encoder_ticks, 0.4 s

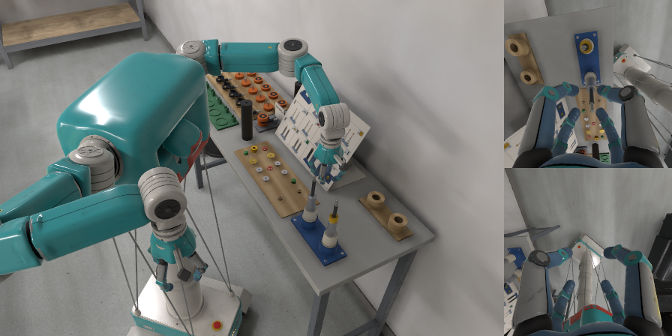R joints 87 106 -67 126 -65 95 46, 309 -401 437, 0 0 -100, -100 8 0, 62, tips 0 -38 123, 38 0 123, 0 38 123, -38 0 123. L joints 88 36 -81 79 -86 83 -38, 521 120 285, 1 0 -100, -13 -99 0, 39, tips 0 27 123, 26 0 123, 0 -26 123, -26 0 123. Torso joints 584. Base. Camera 592 -782 1120, -24 70 -67, 95 31 -1
3034,3253,1289,3483,1310,3125,2576,62,0,-38,123,38,0,123,0,38,123,-38,0,123,3051,2461,1127,2941,1075,2990,1611,39,0,27,123,26,0,123,0,-26,123,-26,0,123,584,0,0,2048

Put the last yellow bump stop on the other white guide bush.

3034,3253,1289,3484,1310,3125,2576,62,0,-38,123,39,0,123,0,39,123,-38,0,123,2995,2653,1121,3218,1046,2956,1705,39,0,26,123,26,0,123,0,-26,123,-26,0,123,584,0,0,2048
